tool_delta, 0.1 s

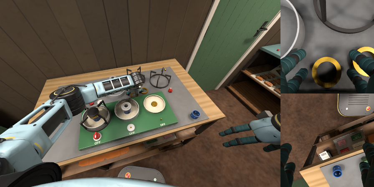R 370 393 103, 0 100 -1, -99 0 11, 112, tips 19 -66 131, 19 66 131, -19 66 131, -19 -66 131. L -47 566 491, -13 89 43, 96 1 27, 69, tips 19 43 131, 19 -42 131, -19 -42 131, -19 43 131. Base. Camera 612, 0 77 64, 100 0 0

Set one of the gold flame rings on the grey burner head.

R500500500i500500500m500500500r500500500 L494500512498501500501t500500500i500500500m500500500r500500500 B500500500
